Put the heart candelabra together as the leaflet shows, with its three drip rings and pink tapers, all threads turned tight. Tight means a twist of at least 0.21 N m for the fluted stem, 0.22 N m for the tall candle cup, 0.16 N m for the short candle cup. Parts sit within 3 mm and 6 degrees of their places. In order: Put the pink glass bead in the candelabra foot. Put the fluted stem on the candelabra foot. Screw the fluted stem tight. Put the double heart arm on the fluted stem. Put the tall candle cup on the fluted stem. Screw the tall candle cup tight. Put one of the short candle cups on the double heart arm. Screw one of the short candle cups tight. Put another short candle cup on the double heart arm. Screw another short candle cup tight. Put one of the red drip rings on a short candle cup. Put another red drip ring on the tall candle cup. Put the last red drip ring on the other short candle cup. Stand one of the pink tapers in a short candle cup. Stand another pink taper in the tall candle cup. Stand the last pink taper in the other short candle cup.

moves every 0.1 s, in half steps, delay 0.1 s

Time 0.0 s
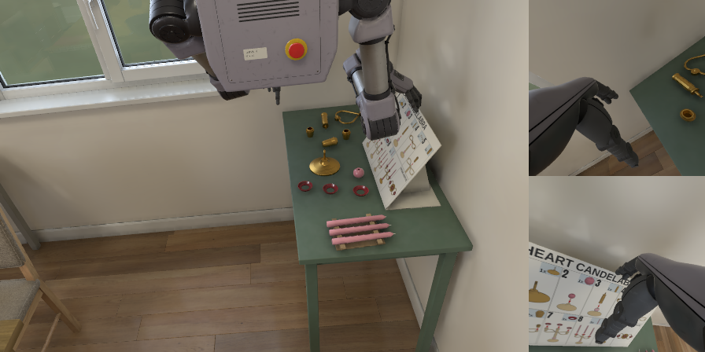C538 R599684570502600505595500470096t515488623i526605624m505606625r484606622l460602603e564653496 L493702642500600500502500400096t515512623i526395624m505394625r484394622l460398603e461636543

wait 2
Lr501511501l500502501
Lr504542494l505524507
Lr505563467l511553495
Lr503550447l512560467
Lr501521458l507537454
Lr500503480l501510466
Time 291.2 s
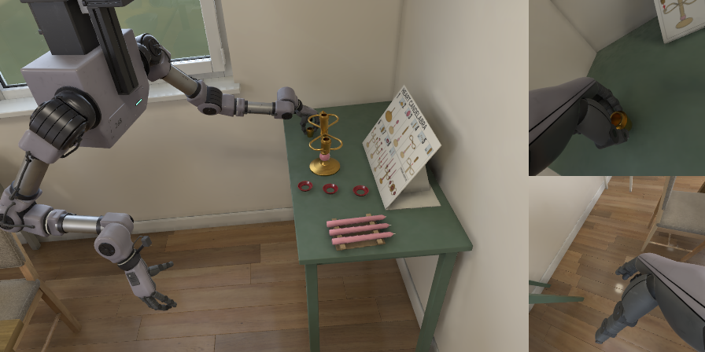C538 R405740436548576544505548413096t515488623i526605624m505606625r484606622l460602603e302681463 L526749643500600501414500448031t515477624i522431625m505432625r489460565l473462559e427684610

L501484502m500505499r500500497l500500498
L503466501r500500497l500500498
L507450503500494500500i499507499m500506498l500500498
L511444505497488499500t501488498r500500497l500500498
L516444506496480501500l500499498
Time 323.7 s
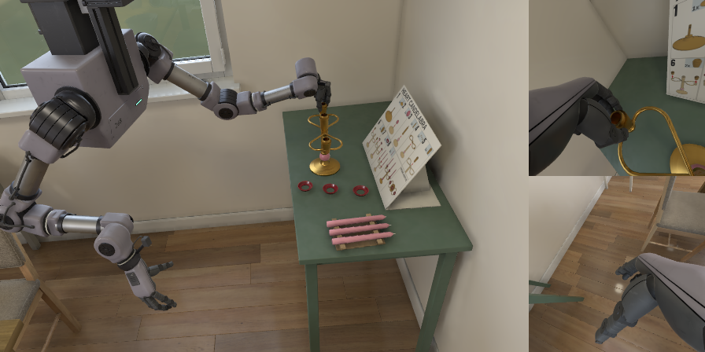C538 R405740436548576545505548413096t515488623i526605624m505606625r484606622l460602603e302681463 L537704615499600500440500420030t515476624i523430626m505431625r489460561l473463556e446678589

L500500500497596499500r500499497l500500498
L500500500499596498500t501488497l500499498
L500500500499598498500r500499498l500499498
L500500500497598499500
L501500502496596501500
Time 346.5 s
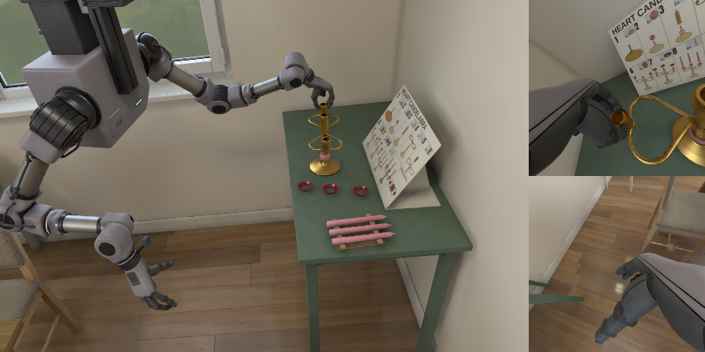C538 R405740436548575545505548413096t515488623i526605624m505606625r484606622l460602603e302681463 L537704615499600500407500463028t516474624i523430625m505433625r488457556l472460551e437681604

hold
hold
hold
L499500498500508500500
L499500498500516500500
L499500498500520500500
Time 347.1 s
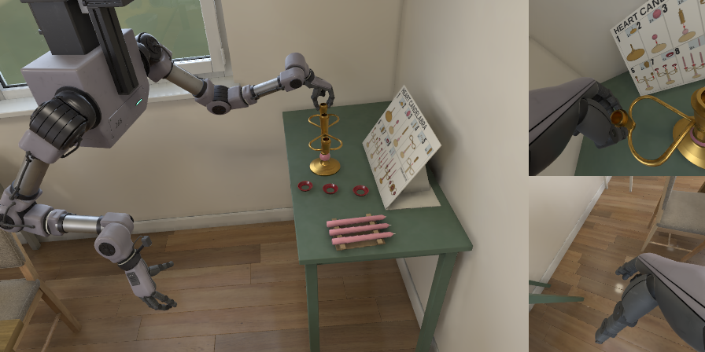C538 R405740436548575545505548413096t515488623i526605624m505606625r484606622l460602603e302681463 L537704615500600500408500462028t515474624i523430625m505433625r488457556l472460551e437681604

L499500498500520500500
L499500498500498500500
hold
hold
hold
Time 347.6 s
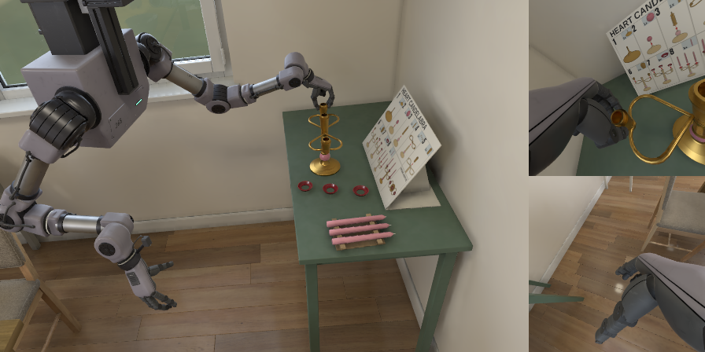C538 R405740436548576544505548413096t515488623i526605624m505606625r484606622l460602603e302681463 L537704615500600501406500466027t515474624i523430625m505433625r488457556l472460551e436681605

hold
L499500498500510500500
L499500498500518500500
L499500498500520500500t499469488m500514494
L500500500500496500500
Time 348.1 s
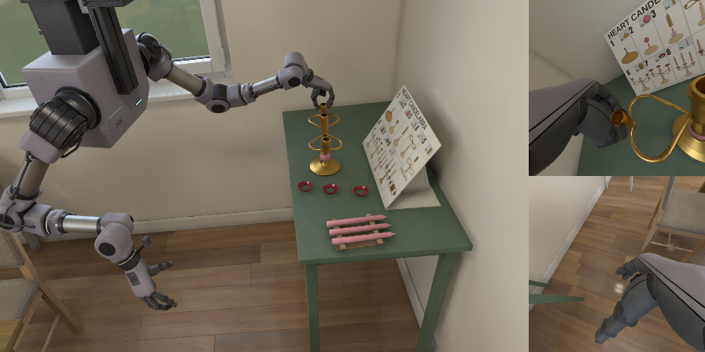C538 R405740436548575545505548413096t515488623i526605624m505606625r484606622l460602603e302681463 L537704615500600501404500472027t516474624i523429625m505433625r488457556l472460551e436681607

hold
hold
hold
hold
hold
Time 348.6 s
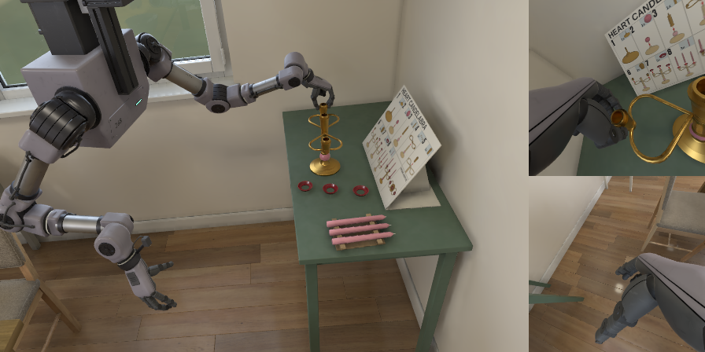C538 R405740436548576544505548413096t515488623i526605624m505606625r484606622l460602603e302681463 L537704616500600501405501469027t515474624i523430625m505433625r488457556l472460551e436681606

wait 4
Lt499476492i499516496m500510496
Lt500492498i500505499m500504499
Lt500501500i500499500m500499500
hold
L499500498t499500500i500499500m500499500
Lt499500500
Lt500502500i500498500m500497500
Lt500507500i501494500m500493500r500501503l500501502
Lt500510500i501491499m500488499r500502506l500501504
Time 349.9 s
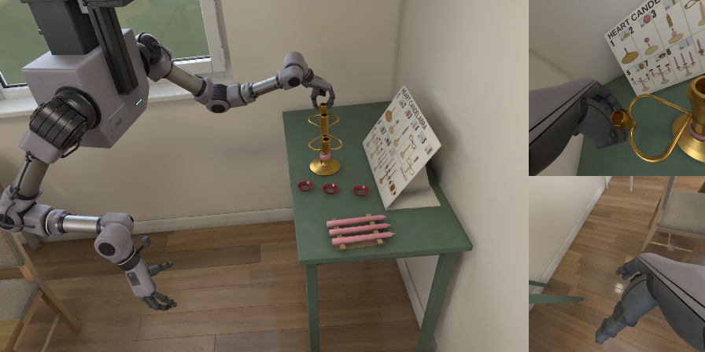C538 R405740436548576544505548413096t515488623i526605624m505606625r484606622l460602603e302681463 L537704615500600501405501470033t515476624i523427626m505430625r488457556l472460551e436681606

Lt500511500i501490500m500489500r500503507l500501505
Lt500511500i501490500m500490500r500501506l500501505
Lt500510500i501490500m500491500r500500504l500501504
Li501495500r500500503l500501503
Lm500496500
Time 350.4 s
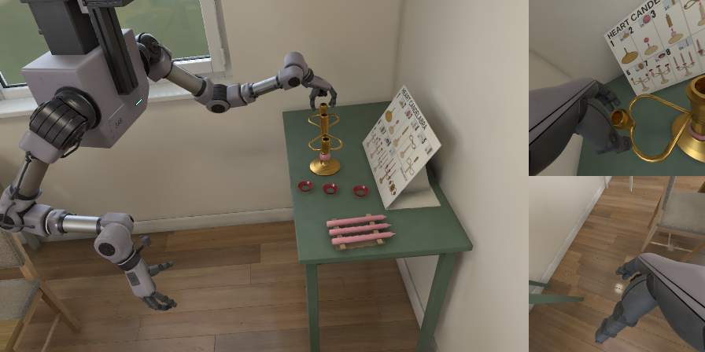C538 R405740436548576544505548413096t515488623i526605624m505606625r484606622l460602603e302681463 L537704615500600501405500470064t515492624i524412625m505414625r489460564l473462558e436681606

Li500501500
hold
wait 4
L498496501
L498484501
L498472504
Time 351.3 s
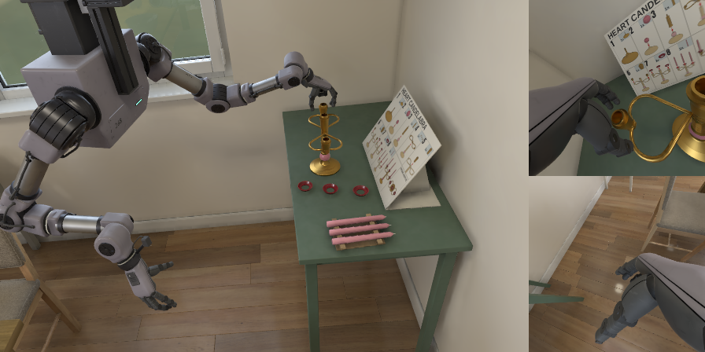C538 R405740436548576544505548413096t515488623i526605624m505606625r484606622l460602603e302681463 L537703615500600501405500470070t515495624i524410625m505411625r489460566l473463559e436681606

L493466514507500503500
L481466529513500506500
L467482548518500510500
L454498564525500512500
L444510568529504515500
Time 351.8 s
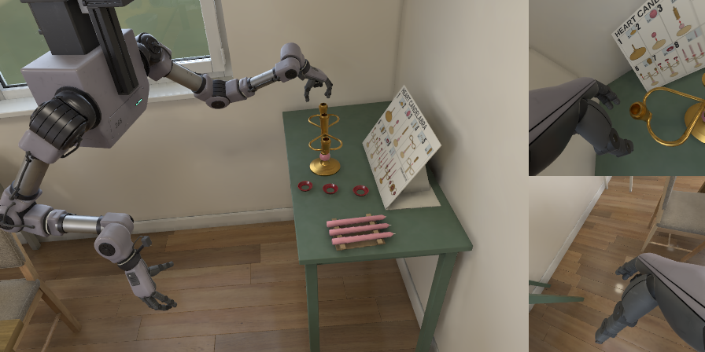C538 R405740436548575545505548413096t515488623i526605624m505606625r484606622l460602603e302681463 L532697624495599512405499470070t515495624i524410625m505411625r489460566l473463559e435679611

L438518562527506516500
L438532541517508515500
L442546517505510516500
L451560491493508507500
L465568475483500499500
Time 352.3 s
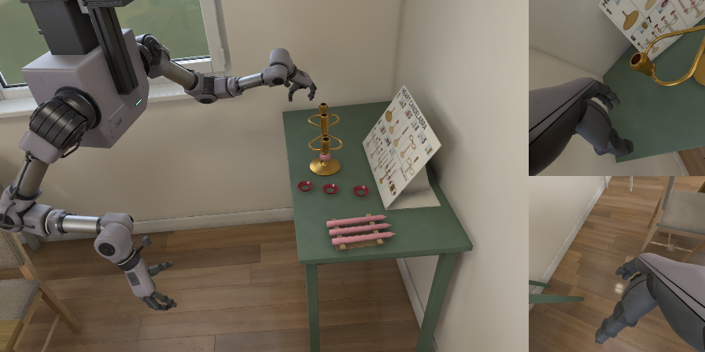C538 R405740436548576545505548413096t515488623i526605624m505606625r484606622l460602603e302681463 L516705635484595527403491476070t515495624i524410625m505411625r489460566l473463559e423679623

L470572472479492490500
L475568473478488485500
L477566472478486481500
L482562466480488480500
L487562451477494479500
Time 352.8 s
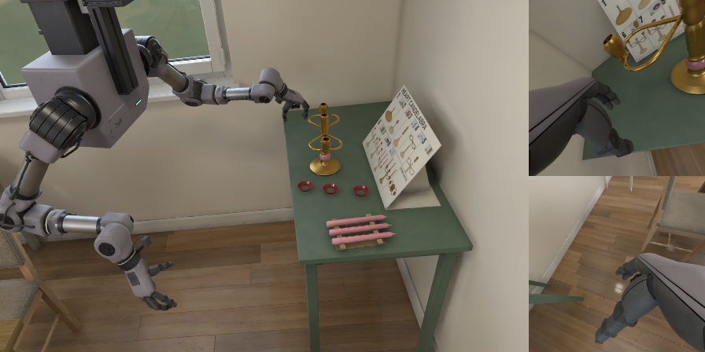C538 R405740436548576545505548413096t515488623i526605624m505606625r484606622l460602603e302681463 L509723627495599509405497469070t515495624i524410625m505411625r489460566l473463559e408682627

L489562433472500483500
L491556422468502485500
L494550415468504485500
L498542410468506488500
L500534406469508489500
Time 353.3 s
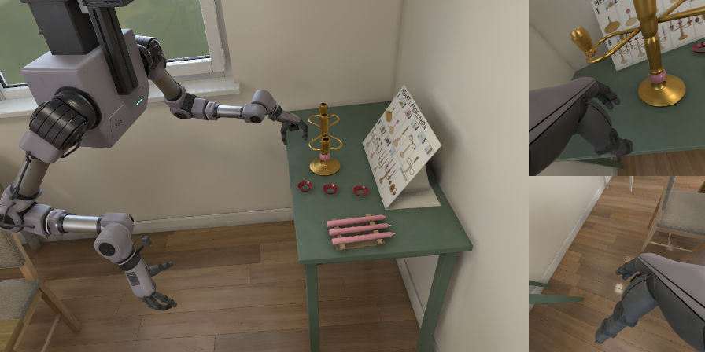C538 R405740436548576544505548413096t515488623i526605624m505606625r484606622l460602603e302681463 L507738606509598483405504470070t515495624i524410625m505411625r489460566l473463559e398691618

L503526402468506488500
L502522398467506486500
L503516400466506489500
L504508404469504489500
L507502405470502487500
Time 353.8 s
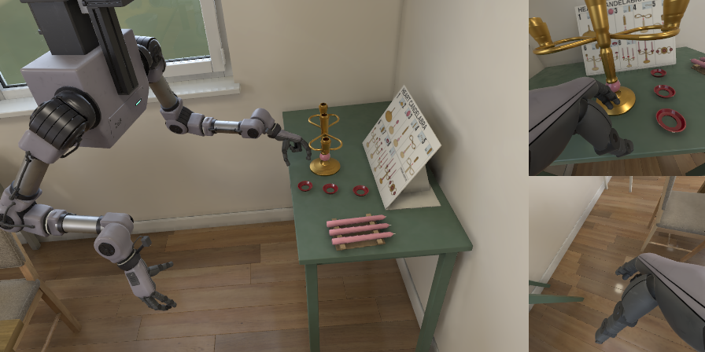C538 R405740436548576544505548413096t515488623i526605624m505606625r484606622l460602603e302681463 L509743579518587454404506474070t515495624i524410625m505411625r489460566l473463559e395698603

L505500406470502487500
L505496420475502490500
L506494443481502493500
L503496472489500495500
L499500491
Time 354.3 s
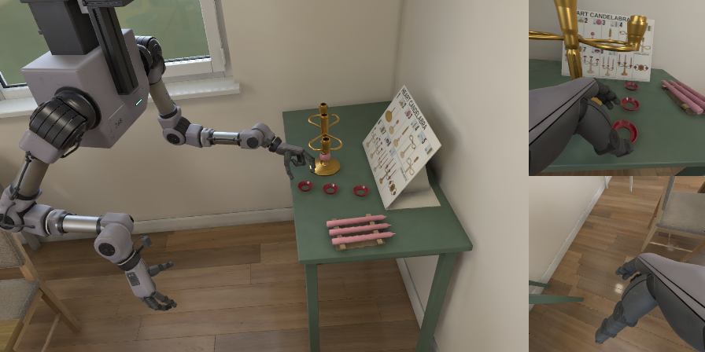C538 R405740436548576544505548413096t515488623i526605624m505606625r484606622l460602603e302681463 L511742558525573436404509474070t515495624i524410625m505411625r489460566l473463559e394702589

hold
hold
L504514495
L508528490
L510538486
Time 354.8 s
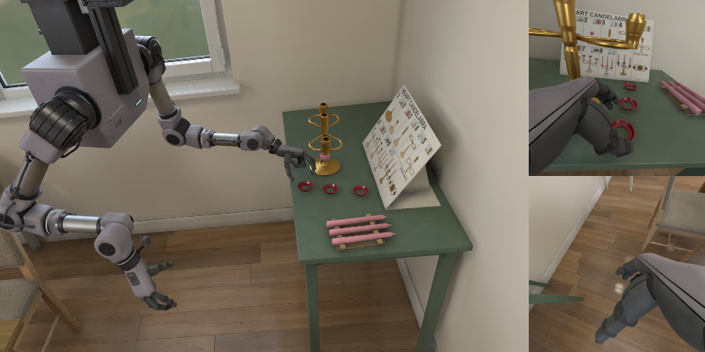C538 R405740436548576544505548413096t515488623i526605624m505606625r484606622l460602603e302681463 L511744557525573436404510473070t515495624i524410625m505411625r489460566l473463559e394702588

L507538486501498502500
L504534488
L503526491
L504512495
L502504499
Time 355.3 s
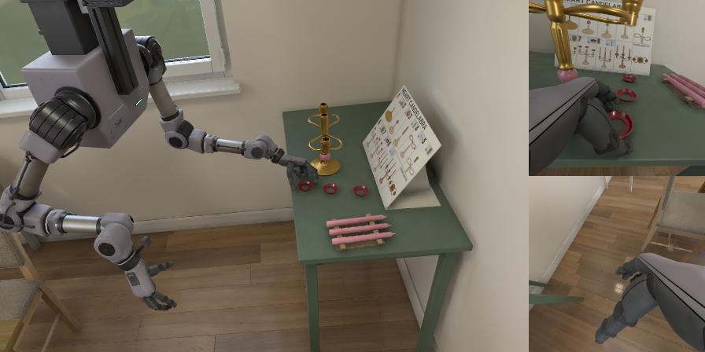C538 R405740436548576544505548413096t515488623i526605624m505606625r484606622l460602603e302681463 L513753553525573436404509473070t515495624i524410625m505411625r489460566l473463559e397702583

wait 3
Lt500497500i500502500m500502500
Lt500493500i499505500m500505500
Li499508500m500509500
Lt499494500i499510500m500510500
Lt499495500i500505500m500505500
